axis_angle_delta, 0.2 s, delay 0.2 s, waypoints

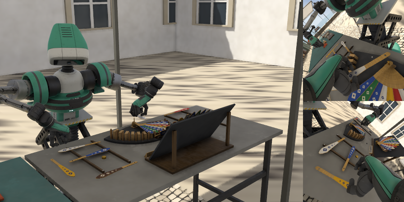R 470 -260 114, -1 1 -100, 0 100 1, 17, tips 17 24 107, 17 70 108, 6 43 74, -10 40 66, -21 39 60. L 394 254 116, -2 1 -100, 34 94 0, 9, tips 18 -29 107, 18 -62 108, 6 -44 68, -10 -41 61, -22 -40 55. Base. Camera 1880 -886 757, -74 61 -28, 64 77 -1

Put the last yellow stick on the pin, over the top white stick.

right position: 0.1 0.0 -6.6; rotation: 0.05 1.00 0.00 5.4; gripper: 1.8; thumb: 0.0 0.0 0.0; index: 0.0 0.0 0.0; middle: 0.0 0.0 -0.1; ring: 0.0 0.0 0.0; little: 0.0 0.0 0.0
left position: 0.0 0.1 -2.6; rotation: 0.30 0.95 0.00 6.5; gripper: 0.5; thumb: 0.0 -0.2 -0.1; index: 0.1 0.4 -0.2; middle: 0.0 0.0 0.0; ring: 0.0 0.0 0.0; little: 0.0 0.0 0.0
base: 0.0 0.0 0.0
